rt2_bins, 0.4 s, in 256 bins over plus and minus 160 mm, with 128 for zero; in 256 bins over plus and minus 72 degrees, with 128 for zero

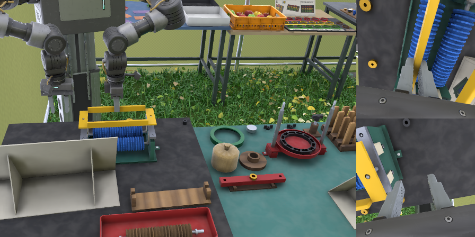R 413 -199 197, 0 0 -100, -31 -95 0, 40. L 448 15 176, 0 1 -100, 95 -30 -1, 9. Base. Camera 1658 -414 957, -72 43 -54, 47 88 7

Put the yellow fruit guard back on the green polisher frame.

0 128 128 128 128 128 128 162 128 128 109 128 128 128 255 128 128 128
